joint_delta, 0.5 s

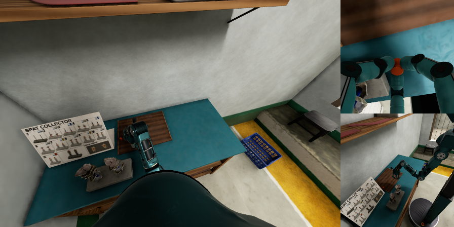R joints -19 13 115 24 -90 149, 453 176 156, 6 3 -100, -54 -84 -6, 11, tips 0 -13 151, 11 7 152, -13 8 152. Torso joints 777. Base. Camera 106 -7 828, 64 -6 -77, -10 -100 0

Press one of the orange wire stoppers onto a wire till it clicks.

R361539634474356619498t500521488i474485481m526484481 B500500500
